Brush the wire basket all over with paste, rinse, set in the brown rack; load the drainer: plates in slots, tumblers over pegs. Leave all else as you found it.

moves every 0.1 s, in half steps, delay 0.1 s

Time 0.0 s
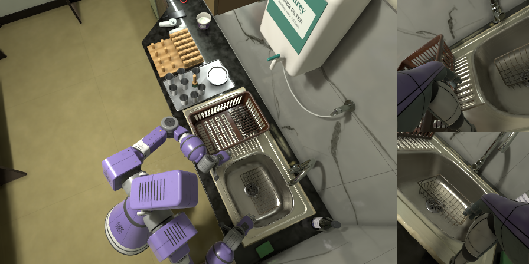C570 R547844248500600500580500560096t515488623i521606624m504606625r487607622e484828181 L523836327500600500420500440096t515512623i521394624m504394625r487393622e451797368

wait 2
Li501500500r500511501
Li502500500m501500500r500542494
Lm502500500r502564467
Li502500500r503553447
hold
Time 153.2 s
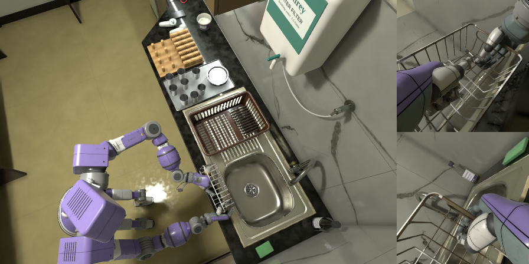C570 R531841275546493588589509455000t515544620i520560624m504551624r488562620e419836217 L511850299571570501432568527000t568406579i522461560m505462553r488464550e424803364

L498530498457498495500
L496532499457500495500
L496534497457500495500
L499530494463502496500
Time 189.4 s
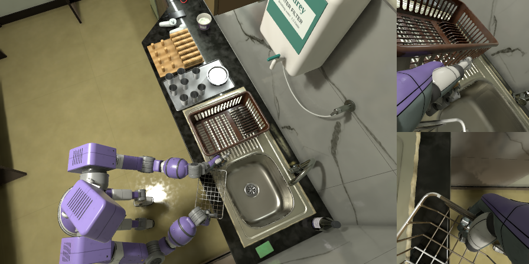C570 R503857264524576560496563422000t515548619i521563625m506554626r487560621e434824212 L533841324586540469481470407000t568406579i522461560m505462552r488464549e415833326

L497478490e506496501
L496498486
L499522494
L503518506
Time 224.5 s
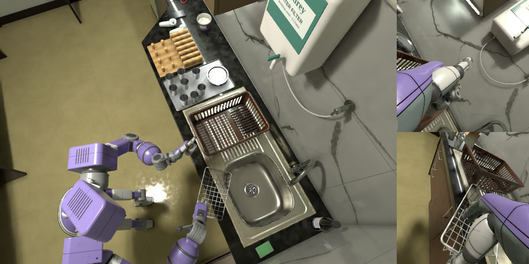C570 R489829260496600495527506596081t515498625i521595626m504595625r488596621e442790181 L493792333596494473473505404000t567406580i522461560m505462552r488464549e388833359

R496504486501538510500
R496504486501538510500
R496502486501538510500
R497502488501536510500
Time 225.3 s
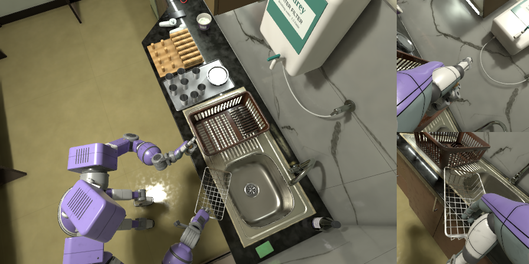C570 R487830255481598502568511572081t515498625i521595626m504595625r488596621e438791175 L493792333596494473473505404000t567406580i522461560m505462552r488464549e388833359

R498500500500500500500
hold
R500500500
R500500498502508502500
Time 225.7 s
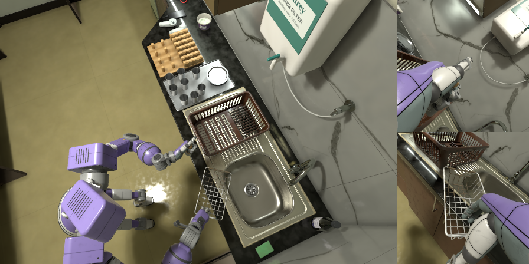C570 R487830255481598502568511572081t515498625i521595626m504595625r488596621e438791175 L493792333596494473473505404000t567406580i522461560m505462552r488464549e388833359

R499502494503524508500e495494493
R497504490503534512500
R497504490503536512500
R497506490501538512500
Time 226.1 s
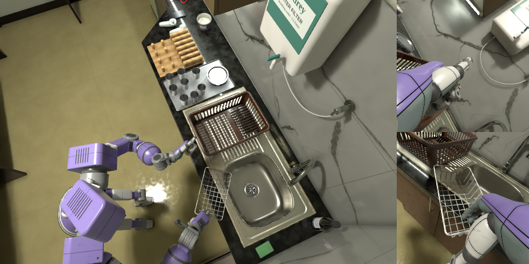C570 R486831254476597509581515556081t515498625i521595626m504595625r488596621e437791173 L493792333596494473473505404000t567406580i522461560m505462552r488464549e388833359

R499504490501538512500
R497506492503536512500
R497506492505536511500
R497506492504538514500
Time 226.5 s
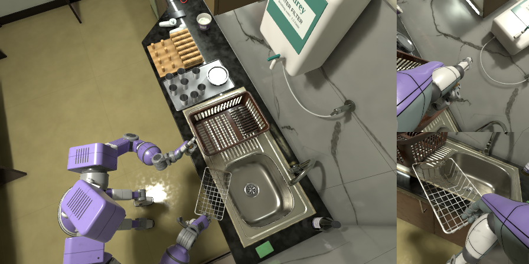C570 R486832252471594519592522532081t515498625i521595626m504595625r488596621e435792172 L493792333596494473473504404000t567406580i522461560m505462552r488464549e388833359

R499506494504536514500
R499506494503536512500
R499506494505538511500
R499506494506538513500e500500498
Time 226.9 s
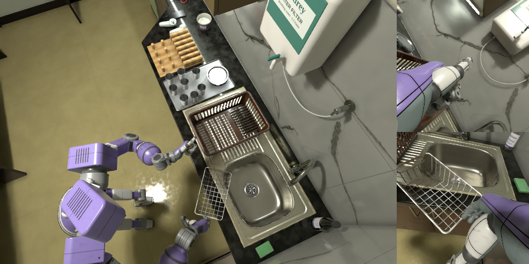C570 R485833251469590531595530506081t515498625i521595626m504595625r488596621e434793172 L493792333596494473473504404000t567406580i522461560m505462552r488464549e388833359

R501506496504536514500
R503506496503536512500
R501506496505536511500
R501508496505536511500
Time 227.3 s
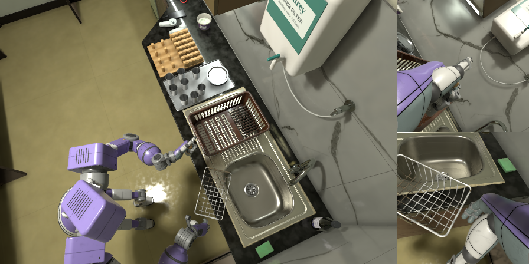C570 R486834251471586542590539482081t515498625i521595626m504595625r488596621e435793172 L493792333596494473473505404000t567406580i522461560m505462552r488464549e388834359

R503508496506538513500
R506508497506536513500
R506508497503536512500
R506508497503538512500
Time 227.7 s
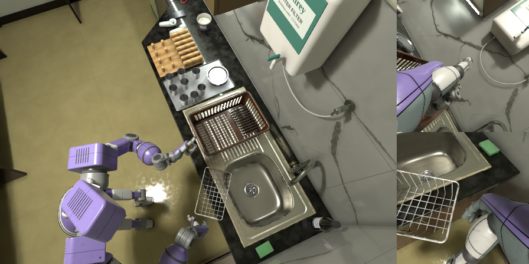C570 R487836250477582553578548460081t515498625i521595626m504595625r488596621e435795173 L493792333596494473473505404000t567406580i522461560m505462552r488464549e388834359

R506508497505538511500
R506508497505536511500e503502506
R508508499503536512500e507500509
R510508499503536512500
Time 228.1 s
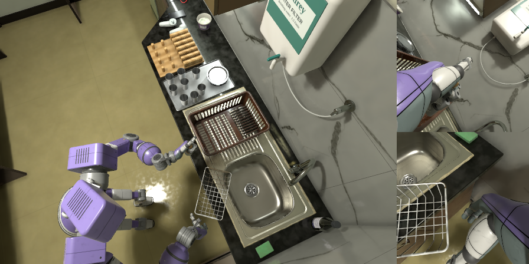C570 R489837250486578561560556443081t515498625i521595626m504595625r488596621e436796175 L493792333596494473473505404000t567406580i522461560m505462552r488464549e388833359

R510508499503538512500
R512506501503538512500
R512508501503538512500
R512510501503538512500
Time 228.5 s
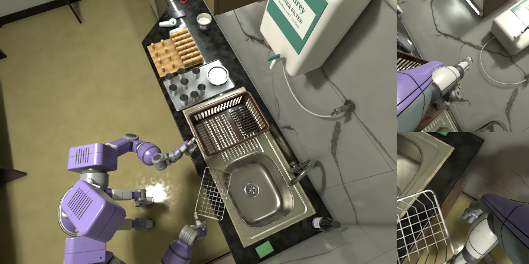C570 R492839250497575566536562430081t515498625i521595626m504595625r488596621e437798178 L493792333596494473473505404000t567406580i522461560m505462552r488464549e388834359

R514510500503536512500
R516508502503536512500
R518508502503536512500
R518508502501538512500
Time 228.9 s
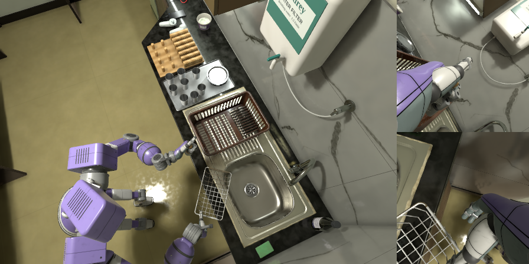C570 R495841250509574567510566426081t515498625i521595626m504595625r488596621e439800182 L493792333596494473473505404000t567406580i522461560m505462552r488464549e388834359

R518508502501538512500
R516506502501532510500e512498519
R512506501501522508500
R508502501500514504500
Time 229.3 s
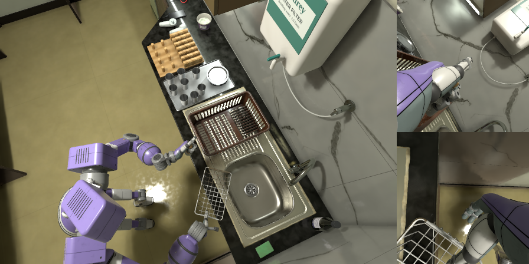C570 R499842251519574565487567427081t515498625i521595626m504595625r488596621e442800186 L493792333596494473473504404000t567406580i522461560m505462552r488464549e388834359

hold
hold
hold
R501508506
R504518516
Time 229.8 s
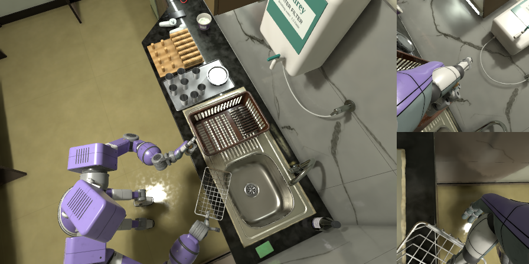C570 R500842251520574564485567427081t515498625i521595626m504595625r488596621e442801187 L493792333596494473473505404000t567406580i522461560m505462552r488464549e388834359

R507530525
R510538533498500500500
R511544537
R511542537
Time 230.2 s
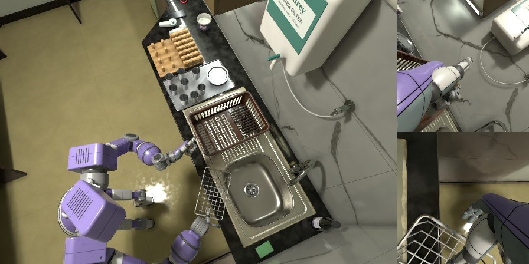C570 R502849257520575564485566427081t515498625i521595626m504595625r488596621e444804194 L493792333596495473473505404000t567406580i522461560m505462552r488464549e388834359

R508538533
R507530527
R504520518
R503512510
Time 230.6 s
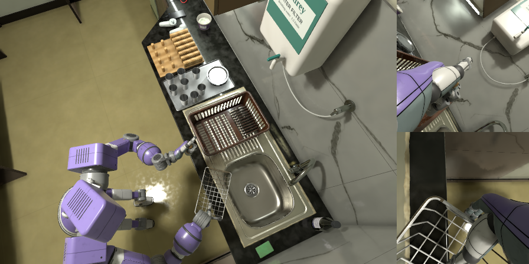C570 R503857263520575564485566427081t515498625i521595626m504595625r488596621e444806200 L493792333596494473473504404000t567406580i522461560m505462552r488464549e388834359

hold
hold
hold
Rt500504500i500496500m500495500r500495500
hold
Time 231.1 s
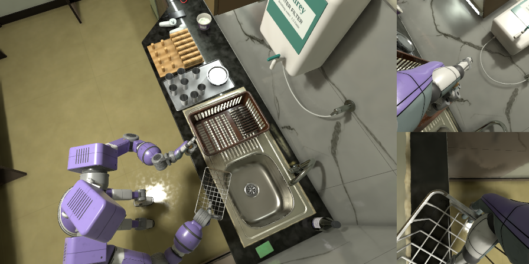C570 R504858264520575564485566427080t515499625i521594626m504594625r488595621e445807201 L493792333596494473473505404000t567406580i522461560m505462552r488464549e388834359

Ri500496500m500495500r500495500
Rt500503500i500496500m500495500r500495500
Rt500503500i500496500m500495500r500495500
Rt500503500i500496500m500495500r500495500
Rt500503500i500496500m500495500r500495500
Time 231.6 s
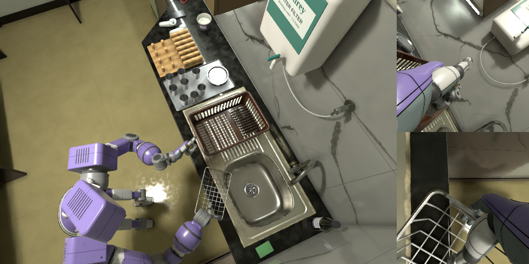C570 R504858264520575564485566427068t515504625i521588626m504586625r488587621e444807201 L493792333596494473473505404000t567406580i522461560m505462552r488464549e388834359

Rt500503500i500496500m500495500r500495500
Rt500504500i500496500m500495500r500495500
Ri500495500m500495500r500495500
Rt500504500i500495500m500495500r500495500
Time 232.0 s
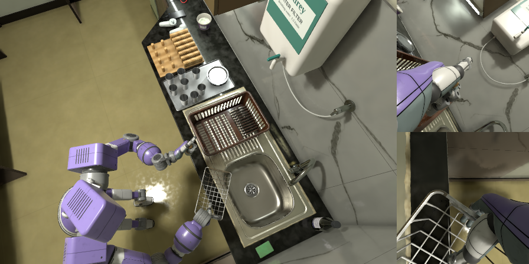C570 R504858264520575564485566427059t515508625i521584626m504581625r488581621e444807201 L493792333596494473473505404000t567406580i522461560m505462552r488464549e388834359

Rt500504500i500495500m500495500r500495500
Rt500504500i500495500m500495500r500495500
Rt500504500i500495500m500495500r500495500
Rt500504500i500495500m500495500r500495500
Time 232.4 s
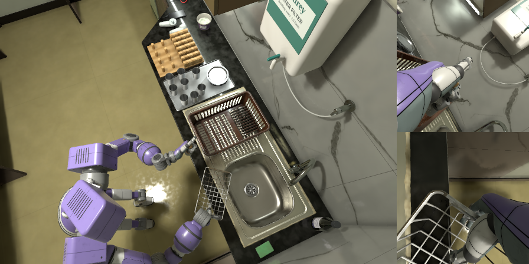C570 R504858264520575564485566427049t515512625i521577626m504575625r488575621e444807201 L493792333596494473473505404000t567406580i522461560m505462552r488464549e388834359

Rt500505500i500498500m500495500r500495500
Rt500505500i500501500m500495500r500495500
Rt500505500i500501500m500495500r500495500
Rt500505500m500495500r500495500
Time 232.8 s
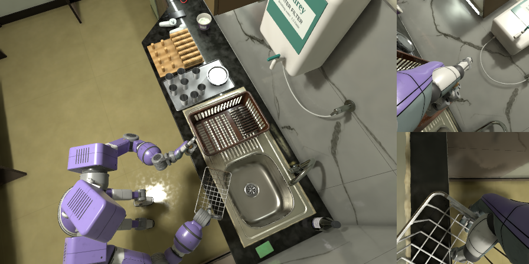C570 R504858264520575564485566427039t515517625i521576626m504568625r488569621e444807201 L493792333596494473473505404000t567406580i522461560m505462552r488464549e388834359

Rt500506500m500495500r500495500
Rt500506500m500495500r500495500
Rt500506500m500495500r499500500
Rt500506500m500495500r500501500
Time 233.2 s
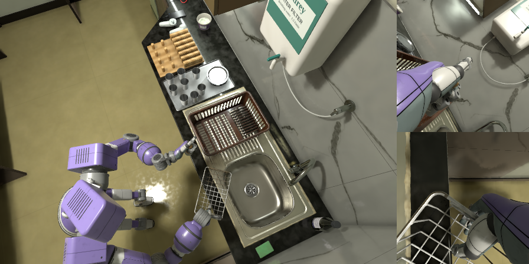C570 R504858264520575564485566427030t515524625i521576626m504562625r488564622e444807201 L493792333596494473473505404000t567406580i522461560m505462552r488464549e388834359

Rt500506500m500495500
Rt500506500m500495500
Rt500505500m500500499
Rt500506498i500496499m500497498r500499500
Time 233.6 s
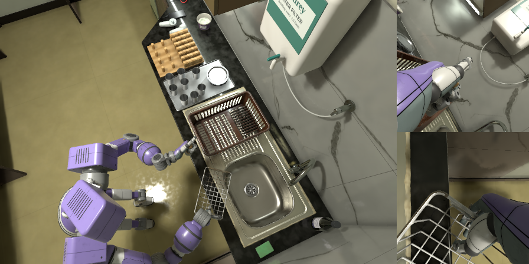C570 R504858264520575564485566427021t515531625i521576626m504558626r488566622e445807201 L493792333596494473473505404000t567406580i522461560m505462552r488464549e388834359

Rt501516494i499488498m500494497r500497499
Rt503526488i499482496m500489495r500495499
Rt503525489i499483496m501489495r500495498
Rt502518492i500486496m501488495r501494498
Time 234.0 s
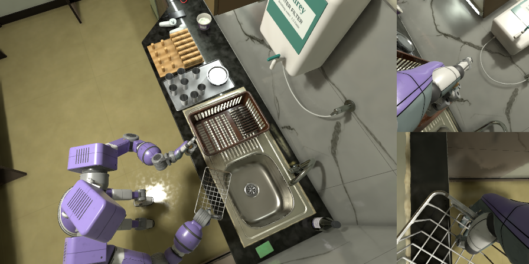C570 R504858264520575564485566427003t516543620i521566624m504555624r487564621e445807201 L493792333596494473473505404000t567406580i522461560m505462552r488464549e388834359

Rt503520491m501491497r501496499
Rt503521490i499490497m500490496
Ri499490497m500489496
Rt503521489i499489497m500488495 L504502498
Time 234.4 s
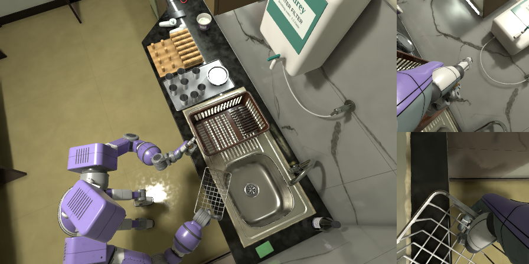C570 R504858264520574564486567427000t516544621i521563623m504555625r487564621e444807200 L493792333596494473473505404000t567406580i522461560m505462552r488464549e388834359

L509504495500502500500
L519508488500504500500
Rt503522489i499488496m502487494 L528512480498508500500
L535518474496510500500
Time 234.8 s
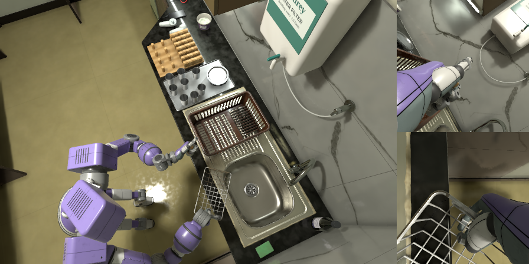C570 R504858264520574564486567427000t515544621i521562623m503555625r487564621e444807200 L496794331596494471471504404000t567406580i522461560m505462552r488464549e390834357

L539520471496510500500
L541520471496510500500
L541520473498510500500
L539518471498510500500
